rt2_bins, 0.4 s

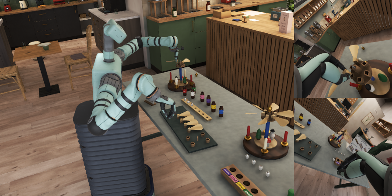R 320 -545 311, 0 0 -100, 100 -8 0, 0, tips 12 36 104, 18 44 105, 3 41 105. L 521 410 223, 0 1 -100, -30 -95 -1, 2, tips 14 -30 104, 14 -50 104, 6 -38 53. Base. Camera 207 -1564 928, 3 89 -45, 99 -8 -10

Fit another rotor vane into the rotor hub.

0 128 128 128 128 128 128 255 128 128 128 128 128 128 128 128 128 129 128 125 124 140 128 255 128 128 128 128 128 128 128 128 128 128 128 128
